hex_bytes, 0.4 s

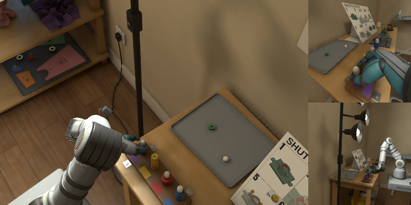R -37 1135 621, 51 69 51, 71 0 -71, 17, tips 13 19 104, 13 60 105, 6 37 56. Base. Camera 1214, 0 83 56, 100 0 0

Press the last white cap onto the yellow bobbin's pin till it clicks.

8FD86D7827EA800812C9D8008008008007F180080080180F800800800
